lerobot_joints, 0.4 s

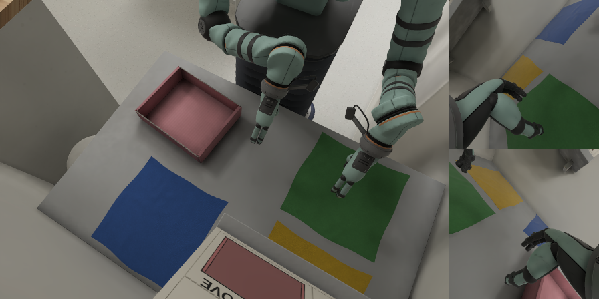R joints 32 -4 -51 101 32 -126 103, 386 74 908, 0 0 -100, 100 -2 0, 60, tips 13 3 105, 18 76 105, 4 75 105. L joints 5 17 6 122 51 -105 37, 419 300 906, 0 0 -100, -100 3 0, 59, tips 13 -3 104, 18 -75 105, 3 -75 105. Torso joints 315. Base. Camera 713 150 1598, -31 -19 -93, -47 88 -3
{"right_j1.pos": 32.0, "right_j2.pos": -3.7, "right_j3.pos": -51.4, "right_j4.pos": 100.6, "right_j5.pos": 31.7, "right_j6.pos": -126.2, "right_j7.pos": 103.3, "right_grip.pos": 74, "right_thumb_x.pos": 12.6, "right_thumb_y.pos": 3.1, "right_thumb_z.pos": 104.8, "right_index_x.pos": 17.6, "right_index_y.pos": 75.7, "right_index_z.pos": 105.4, "right_middle_x.pos": 3.6, "right_middle_y.pos": 75.2, "right_middle_z.pos": 105.2, "left_j1.pos": 5.2, "left_j2.pos": 17.1, "left_j3.pos": 6.4, "left_j4.pos": 121.8, "left_j5.pos": 50.8, "left_j6.pos": -105.0, "left_j7.pos": 36.5, "left_grip.pos": 74, "left_thumb_x.pos": 12.6, "left_thumb_y.pos": -3.2, "left_thumb_z.pos": 104.4, "left_index_x.pos": 17.8, "left_index_y.pos": -75.3, "left_index_z.pos": 105.1, "left_middle_x.pos": 3.2, "left_middle_y.pos": -75.1, "left_middle_z.pos": 104.9, "t1.pos": 314.7, "forward.pos": 0.0, "left.pos": 0.0, "turn_left.pos": 0.0}

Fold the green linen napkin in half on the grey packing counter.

{"right_j1.pos": 32.1, "right_j2.pos": -3.7, "right_j3.pos": -51.4, "right_j4.pos": 100.5, "right_j5.pos": 31.7, "right_j6.pos": -126.1, "right_j7.pos": 103.3, "right_grip.pos": 75, "right_thumb_x.pos": 12.7, "right_thumb_y.pos": 3.1, "right_thumb_z.pos": 104.4, "right_index_x.pos": 18.1, "right_index_y.pos": 75.8, "right_index_z.pos": 105.4, "right_middle_x.pos": 3.2, "right_middle_y.pos": 75.5, "right_middle_z.pos": 105.3, "left_j1.pos": 5.2, "left_j2.pos": 17.1, "left_j3.pos": 6.4, "left_j4.pos": 121.7, "left_j5.pos": 50.8, "left_j6.pos": -105.0, "left_j7.pos": 36.5, "left_grip.pos": 74, "left_thumb_x.pos": 12.7, "left_thumb_y.pos": -3.2, "left_thumb_z.pos": 104.3, "left_index_x.pos": 17.8, "left_index_y.pos": -75.0, "left_index_z.pos": 105.1, "left_middle_x.pos": 3.2, "left_middle_y.pos": -74.8, "left_middle_z.pos": 104.9, "t1.pos": 314.7, "forward.pos": 2.7, "left.pos": 18.3, "turn_left.pos": 0.5}
